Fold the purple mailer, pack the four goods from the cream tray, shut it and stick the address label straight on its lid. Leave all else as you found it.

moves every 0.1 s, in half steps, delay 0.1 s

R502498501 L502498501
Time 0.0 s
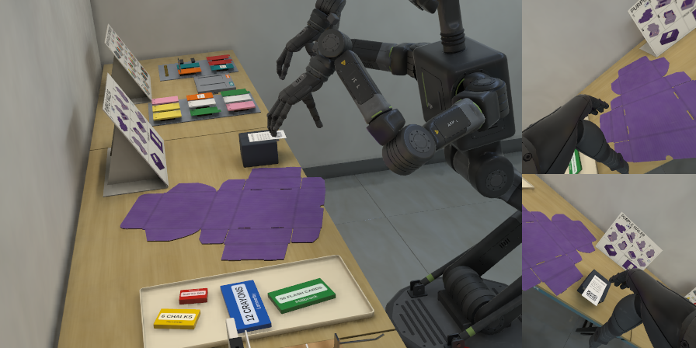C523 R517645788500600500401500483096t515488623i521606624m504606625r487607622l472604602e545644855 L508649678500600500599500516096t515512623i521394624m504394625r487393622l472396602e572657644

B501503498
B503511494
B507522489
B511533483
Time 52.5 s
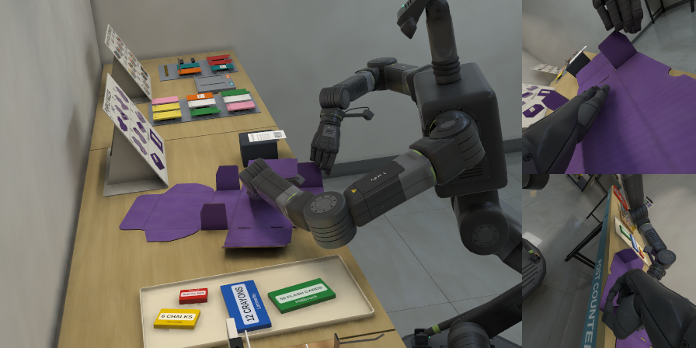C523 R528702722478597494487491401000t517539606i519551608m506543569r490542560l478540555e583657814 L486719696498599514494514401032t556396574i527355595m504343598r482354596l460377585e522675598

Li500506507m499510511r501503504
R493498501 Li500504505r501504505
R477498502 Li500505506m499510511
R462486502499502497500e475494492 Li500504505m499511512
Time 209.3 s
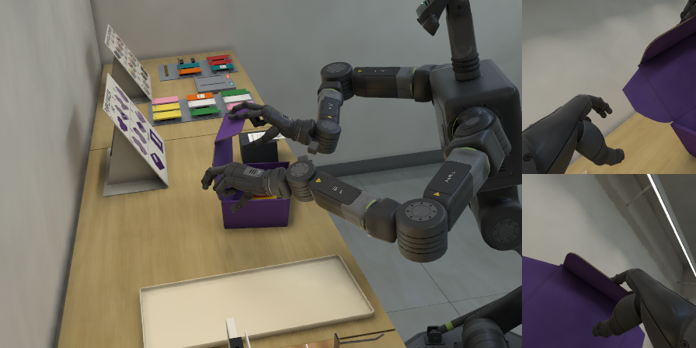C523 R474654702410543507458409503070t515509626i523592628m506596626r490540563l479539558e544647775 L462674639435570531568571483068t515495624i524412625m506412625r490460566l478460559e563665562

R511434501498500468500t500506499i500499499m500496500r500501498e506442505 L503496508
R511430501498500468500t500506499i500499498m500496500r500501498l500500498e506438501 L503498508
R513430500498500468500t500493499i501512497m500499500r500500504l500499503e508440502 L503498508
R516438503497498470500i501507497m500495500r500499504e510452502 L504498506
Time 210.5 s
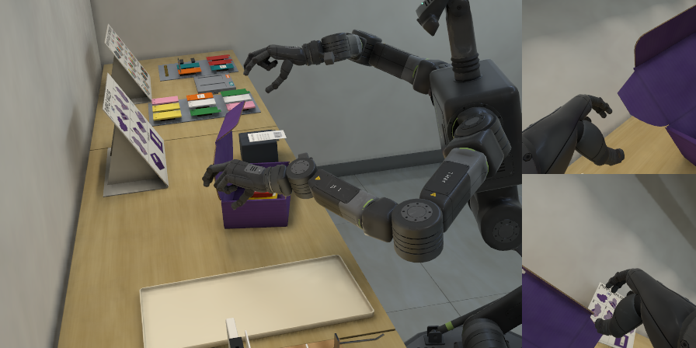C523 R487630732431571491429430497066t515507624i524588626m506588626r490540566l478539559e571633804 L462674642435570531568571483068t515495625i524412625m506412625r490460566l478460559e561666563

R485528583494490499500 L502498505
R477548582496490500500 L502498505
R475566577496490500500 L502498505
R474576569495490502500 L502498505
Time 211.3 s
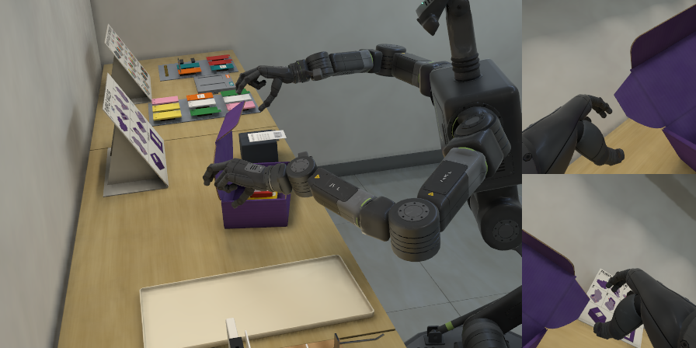C523 R478655754432570480430429493067t515506624i524588626m506588626r490540566l478539559e589648815 L462674644435570531568571483068t515495625i524412625m506412625r490460566l478460559e560666564

R471584506 L503500504
R471576501
R475562501500500500500 L503496504
R485540499
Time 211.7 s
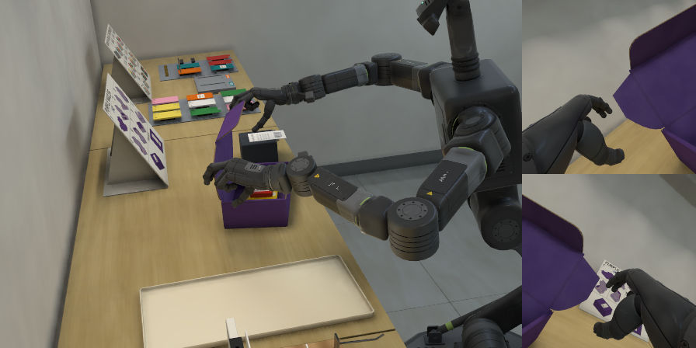C523 R472671755432570479430429493067t515506624i524588626m506588626r490540566l478539559e585656814 L462674645435570531568571483068t515495624i524412625m506412625r490460566l478460559e560666565

R493520501
L503498499
R501500498
hold
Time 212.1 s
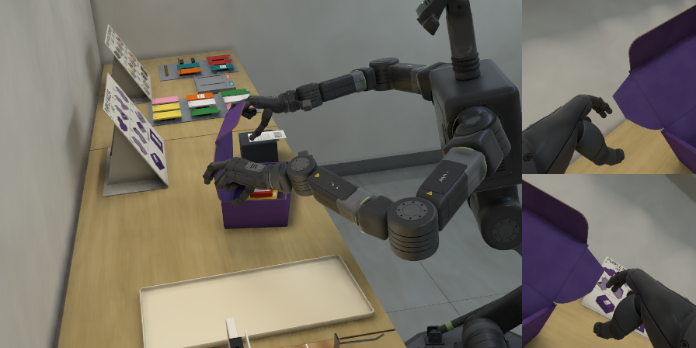C523 R471673755432570479430429493067t515506624i524588626m506588626r490540566l478539559e585658813 L462674645435570531568571483068t515495624i524412625m506412625r490460566l478460559e560666565

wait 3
R501496498
L501498498
hold
hold
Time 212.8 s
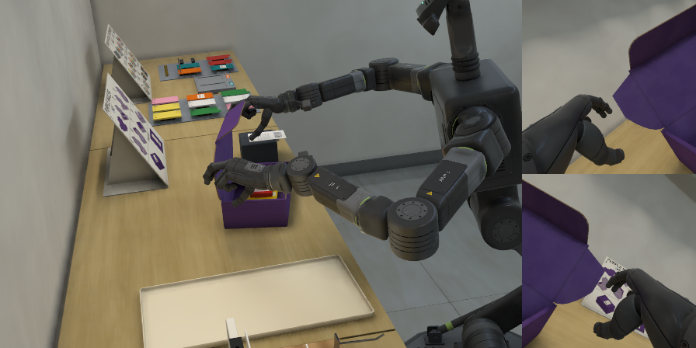C523 R470673755432570479430429493067t515506624i524588626m506588626r490540566l478539559e584658813 L462674645435570531568571483068t515495624i524412625m506412625r490460566l478460559e560666565

L503498499
hold
R502498496 L504498502
R501498480 L506498516
R500498462 L507498532
R500498462 L506498534
R502498472 L506498525
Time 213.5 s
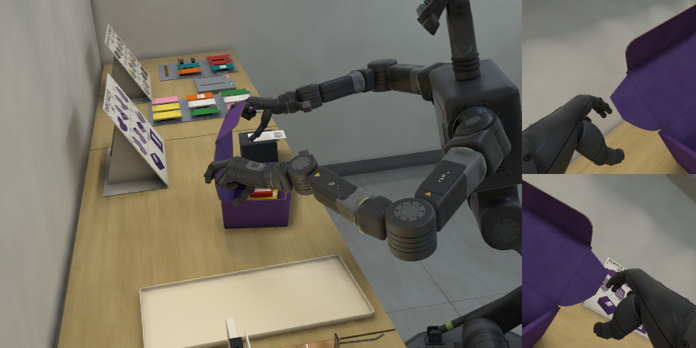C523 R470674749432570479430429493067t515506624i523588626m506588626r490540566l478539559e581659811 L463674650435570531568571483068t515495624i524412625m506412625r490460566l478460559e557668567

R510496483 L512496512
R518496484 L522498510
R527498484 L531498510
R535498481502496501500e512492508 L536498513
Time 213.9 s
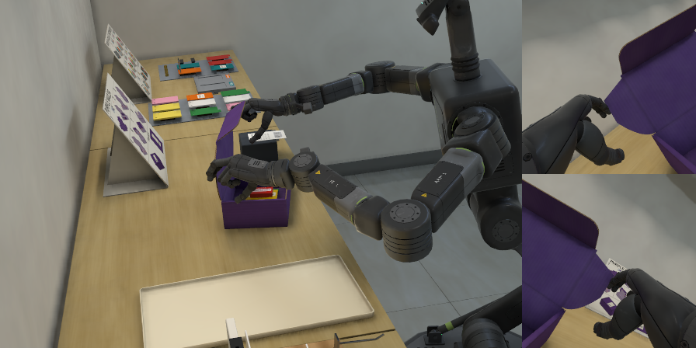C523 R472673748431570480429429494067t515506624i521587625m506588626r490540566l478539559e582659812 L465674651435570530569571484068t515495625i522412625m506412625r490460566l478460559e558669567

R542498476503494499500 L545498517498504499500
R546496469502492496500i504501500 L550496521497508496500
R543494461502482486500 L550492530495516487500
R538492458505474476500i505501500 L544490534493524477500i504500500
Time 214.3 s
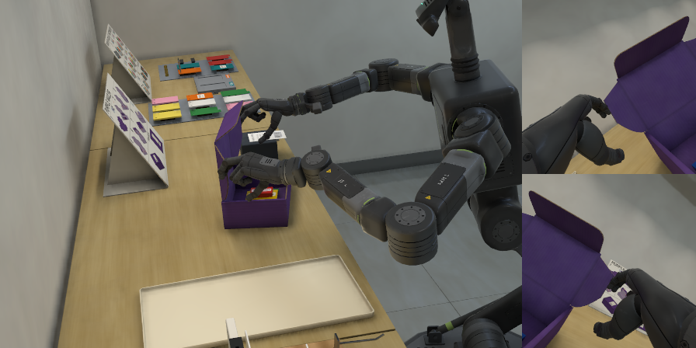C523 R480673745433571478429430492067t515506624i522588625m506588626r490540566l478539559e585657813 L473674653437571531569570482068t515495625i522412625m506412625r490460566l478460559e559668565

R524486458504470469500i504500500 L531486537492530470500i504500500e483436499
R514482460504472469500i503500500 L519482535490530469500e478432505
R504478464506476469500 L509478533490524471500
R500478467507480472500 L505480531490520475500
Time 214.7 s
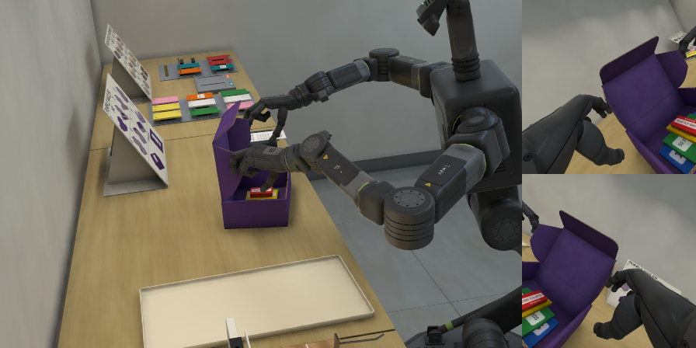C523 R484671737453583470419446477067t515505624i525588625m506588626r490540566l478539559e582645812 L479672660458583537577554466068t515495624i525413625m506412625r490460566l478460559e555656566

R501482474505486480500 L504484524492514480500
R503488484503490488500 L504488515494510488500
R503494493i500502500 L506492507i500498500
hold
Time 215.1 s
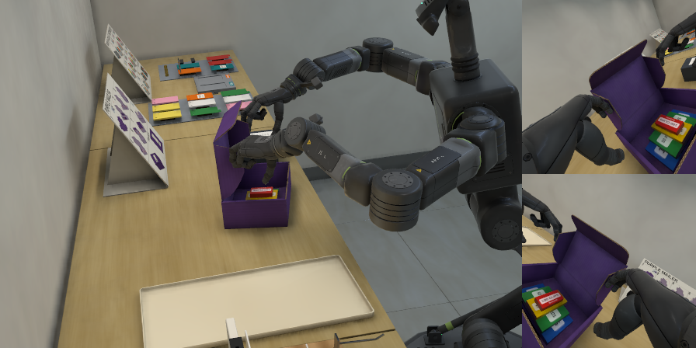C523 R484669733467589469416457468067t515505624i525587625m506588626r490540566l478539559e578640810 L479670665472589535579543456068t515495624i525413625m506412625r490460566l478460559e552651569

R502496496500500500500
Ri500502500 L502498501i500498500
hold
R501498503500502500500t500502500i500499500m500498500 L501498498500498500500t500498500i500502500m500502500
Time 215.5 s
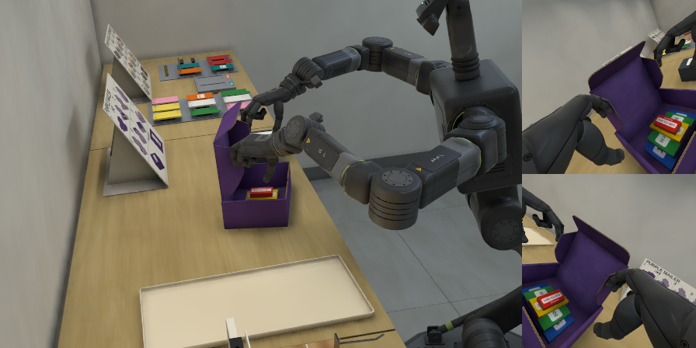C523 R484669732467589469415458468067t515505624i524588626m506588626r490540566l478539559e578640810 L480669665472589535579543456068t515495624i524412625m506412625r490460566l478460559e552651569

R500498522498512504500t500507500i499497500m500497499 L497498474502486501500t501497500i499502500
R499496548496526505500t501519499i499491500m500491499r500501498l501501498 L491498449505474503500t501485499i499508500m500507499r500500498l501500499
R494492559488530497500t502530495i499485499m500485497r500500497 L485492439512470494500t502472497i499514499m500514498r500500497l501500497
R488486554480526486500t500496500i500502500m500501500r500500501l500500501 L481484447518474484500t500501500i500499500m500500501r500500501l500500501
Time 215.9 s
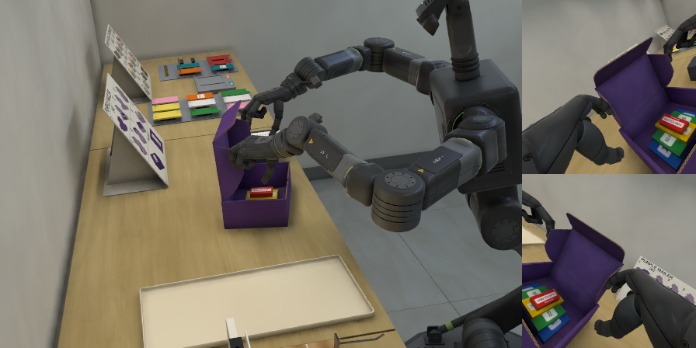C523 R484669738462588471413456478049t516517624i523581626m506582625r490541565l479539558e581642812 L478670658467588534583544466054t515486624i523418625m506417625r490460565l479460559e555653566

R480484542475520479500 L475482459522478477500m500495501
R474484532474518476500 L468486469524482474500r500500502l500500502
R465490519474514476500e476486486 L459490485523486471500e482488516
R454492509472510475500 L450492494525492472500e473490525
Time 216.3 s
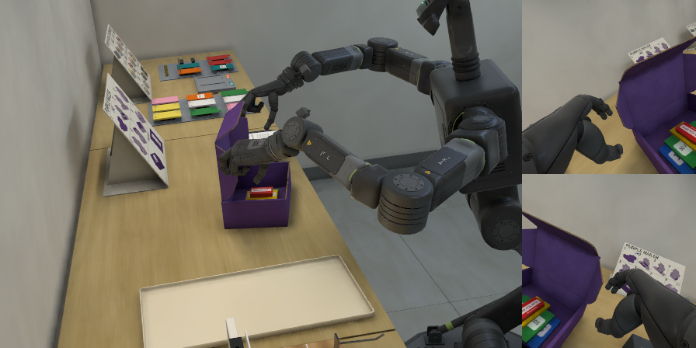C523 R479666746472587459405469499060t515510624i523585626m506585625r490540566l478539560e580640811 L472667651478587545594531487061t515491624i523415625m506415625r490460566l479460560e554651566

R444494502474506476500t500499500 L445492505524496474500
R442496497476502480500 L444496511522496477500
R453498496483502485500 L456498512515498483500
R470498497489502490500 L474498508510498489500
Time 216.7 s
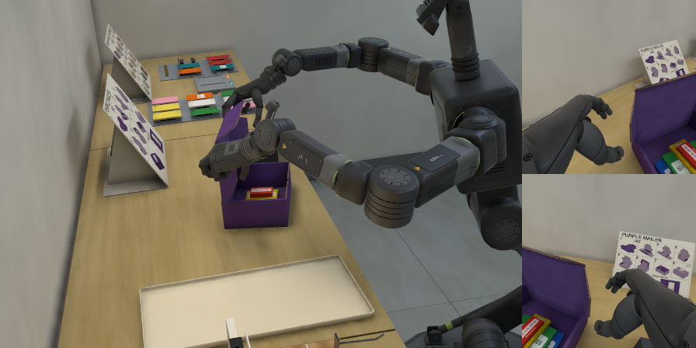C523 R469666745482583447402482505062t515509624i523585626m506585625r490540566l478539560e571640805 L462666653490582556598518492062t515491624i523415625m506415625r490460566l479460560e548651573

R489494499 L490496502
R500494500498500499500
R503496499
L502498501500500500500
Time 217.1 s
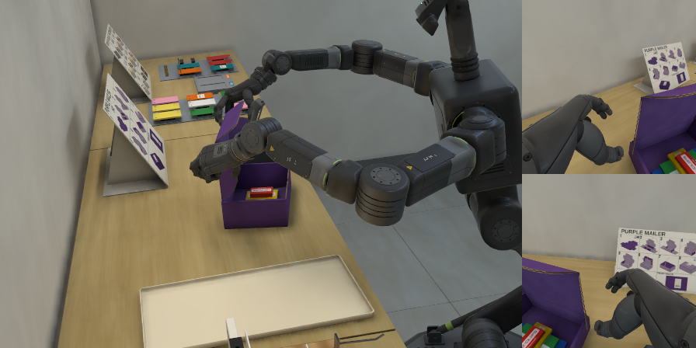C523 R466665745485581444401486506062t515509624i523585626m506585625r490540566l478539560e569640804 L460666654492581558599515493062t515491624i523415625m506415625r490460566l479460560e547651575

hold
hold
R502498481 L505496518
R501498461499500502500 L506496538
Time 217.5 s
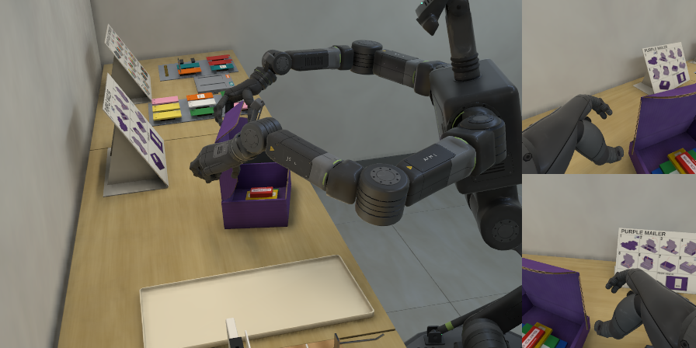C523 R466665745485581444401486506062t515509624i523585626m506585625r490540566l478539560e569640804 L459666654492581558599514493062t515491624i523415625m506415625r490460566l479460560e546651575

R500498449 L507498550499500502500
R500498453501500503500 L506498547
R500498453e485490486 L507498545501500503500
R499498455e484488483 L506498543e486494520
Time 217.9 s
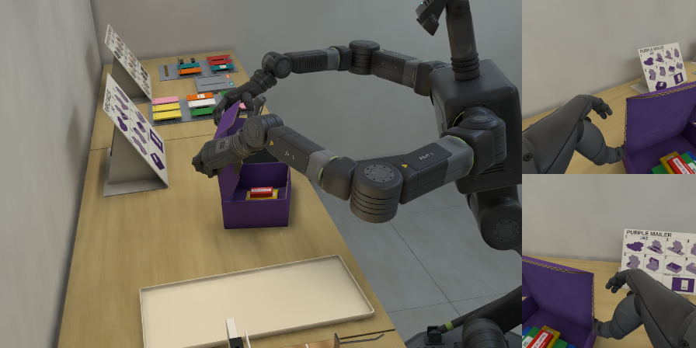C523 R466665736484581444401485506063t515507624i523585626m506585625r490540566l478539560e565639801 L461666663492581558599515493063t515493624i523415625m506415625r490460566l479460560e543651579

R498500457 L505500540
R498496463 L503496535
R500500476t501502500 L504500524t501498500
hold
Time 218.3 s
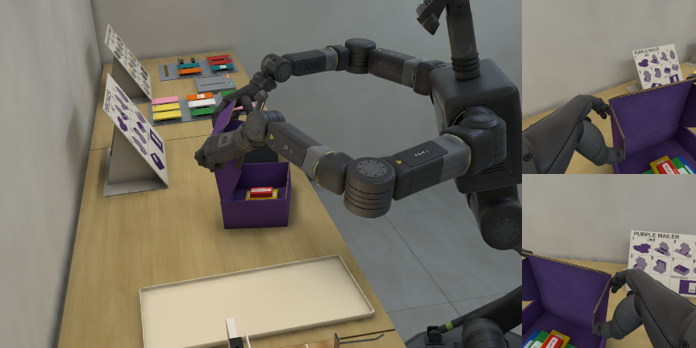C523 R465665728484581444401484506063t514507624i523585626m506585625r490540566l478539560e562638798 L461666671491581558599516493063t514493624i523415625m506415625r490460566l479460560e540650583

R503498499499502502500t501502500
Lt501497500
Lt502497500
hold
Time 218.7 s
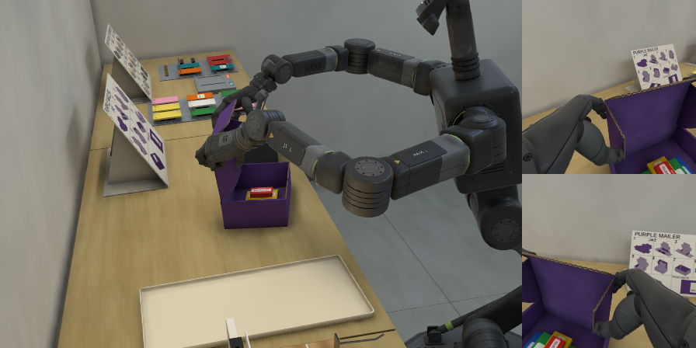C523 R465665728483581444402484507062t514508624i523585626m506585625r490540566l478539560e563638799 L461666671491581558598516493062t514492624i523415625m506415625r490460566l479460560e540650583

R502498496t501506500i500496500m500495500 L500498500t501499500i500505500m500505500
R503496495t501501500 L498498504
R503496493500502500500i500496500m500495500 L500498504m500505500
R503496493i500501500m500495500 L502496505i500505500m500505500
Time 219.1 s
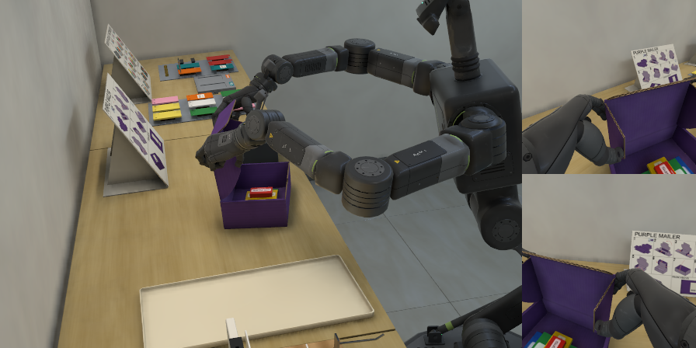C523 R465665727483581444402484507057t514509624i523582626m506581625r490540566l478539560e562638798 L461666672491581558599516493059t515493624i523419625m506419625r490460566l479460560e540650583

R503496493t501500500m500495500 L505496504t500499500i500505500m500505500
R505496494t501501500i501500500m501500500 L506496505i500501500m500505500
R505496494t501509500i500495500m500498500r500500499l501500499 L506496505i500499500m500505500
R503494493t502517499i500491499m500495499r500500497l501500497 L506496507t502497501i500501500m500501500
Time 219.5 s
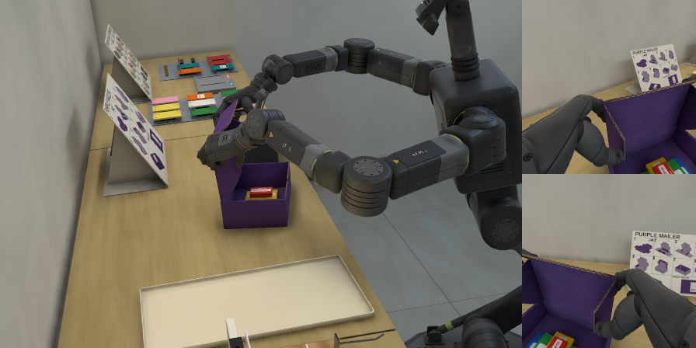C523 R466665726483581444402484508056t513509624i524582626m506579625r490540566l478539560e562637798 L461666672491581558598516493056t513494624i523421626m506424626r490460566l479460560e540650584

R502494492t503522498i499490499m500491498 L503496508t502490501i500505500m500504499r500500499l500500499
R500496491r500500497l501500497 L502496510t503481499i500509499m500507498r500500497l500500497
R498496490t502517497i499489499m500489498r500500497l501500497 L498496508t503477497i500510498m500509497
R496496489t502513497i500490499m500490498 L498496508r500500497l501500497
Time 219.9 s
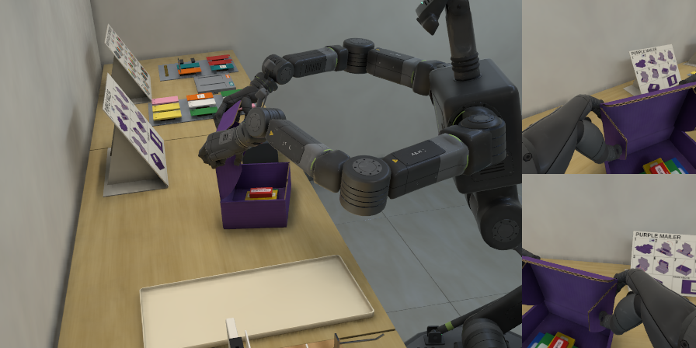C523 R465665725482581444402484508025t514529622i523571625m506569624r490540562l479539555e562637797 L461665674491581558599516493033t514478623i523429624m506431624r490460563l479460557e539650585

R494496488t502512497i500490498m500490498r500500497l500500498 L496496509t502483497i499511498m500511498r500500497l501499498
R494496488t502511498i500492499m500491499r500500497l500500498 L496496509i499510499m500510499l501499498
R495496491t502510498i500493499l500500498 L496496509t502489498i499509499m500509499r500500497l500500498
R495496491t502511497i500494499m500493499r500501497l500501498 L497496507t502489497i500508499m499508498l500500498
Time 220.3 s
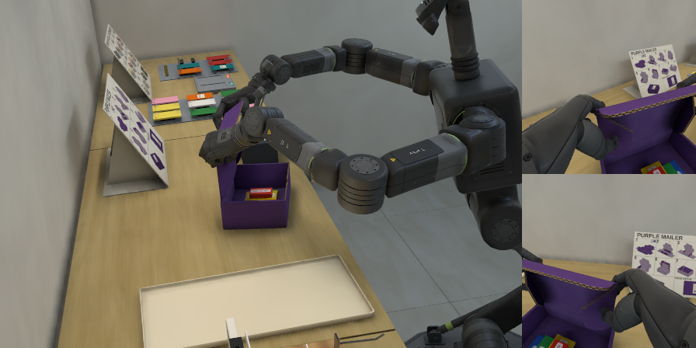C523 R464664724482581444402484508014t515534622i523564624m506563623r491540559l479539553e560637796 L460665676491581558599516493017t515470622i522438624m506439623r490460560l479460555e538650587

R496498494t502511497i499493499m500493499 L496496505t502489497i500507499m499507499r500499497l500500498
R496498494t501511497m500493499l500501499 L496494503t502489497i500506499m500506499l500499498
R495498496t501511497i499494499m499493498r499501499l500501499 L496494503i500505500m500505500r499499498l500499498
R497496496t501512496i500494499m499493498 L496494503t501491498i500506499m500506499r499499498
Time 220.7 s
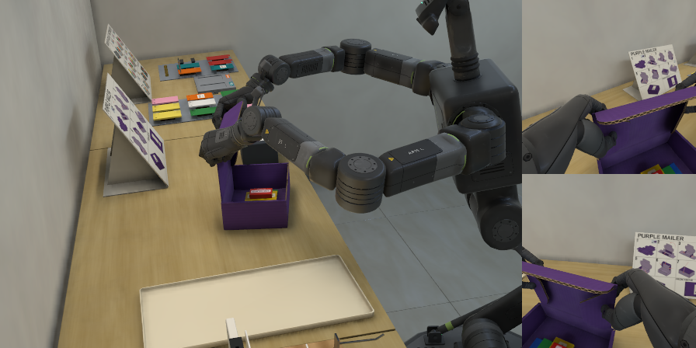C523 R463664723482581444402484508007t515537622i522560624m506559623r490541557l479540552e559637795 L459665676491581558599516493005t515464621i523443623m506445622r490459558l479459552e538650588

R498496499r499501499l500501499 Lt501491498i499506499m500506499l500499499
Rt500511496i500495499m500494498r500502499 L500496500t501490497i499506498m500506498r500499499
R501498498t500511496i500495499m500494498 Lt501488497i499506499m500506498r500498499
Rt500511496 Li499507498m499507497
